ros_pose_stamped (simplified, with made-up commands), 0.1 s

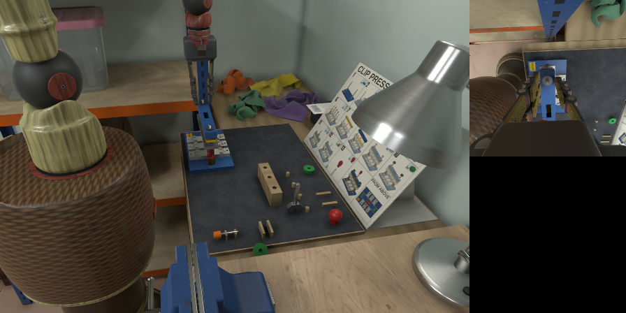R 362 277 126, 0 0 -100, 100 4 0, 30. Camera 309 -720 551, 13 83 -55, 99 -15 0
pose: {position: {x: 0.3618, y: 0.2771, z: 0.1258}, orientation: {x: 0.692, y: 0.722, z: -0.001, w: 0.001}}
gripper: {position: 0.0301}

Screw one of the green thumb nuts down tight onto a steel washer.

pose: {position: {x: 0.3746, y: 0.2652, z: 0.1503}, orientation: {x: 0.676, y: 0.737, z: -0.002, w: 0.002}}
gripper: {position: 0.0451}
